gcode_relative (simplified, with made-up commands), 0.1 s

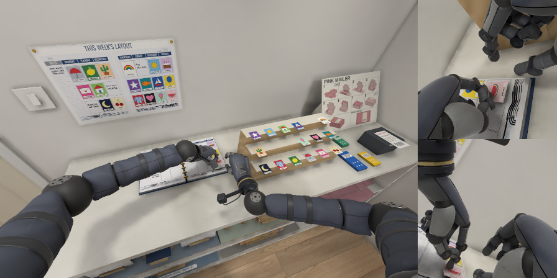R 562 -158 74, 74 12 -66, 67 -3 74, 11, tips 15 28 125, 15 65 126, 7 44 74, -10 40 66, -21 39 60. L 593 -85 23, 4 -5 -100, -74 67 -7, 0, tips 33 -78 95, 26 -92 126, 6 -41 64, -10 -37 59, -22 -38 54. Base. Head -9 42. Camera 133 -13 605, 73 -11 -67, -15 -99 0

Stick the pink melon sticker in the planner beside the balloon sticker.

T1 G91 G1 X-1.3 Y-15.4 Z14.7 A-0.1 B0.4 C1.0 S10.0
T2 G91 G1 X-3.6 Y-1.0 Z0.7
T2 M100 (index) -0.3 -1.1 0.3
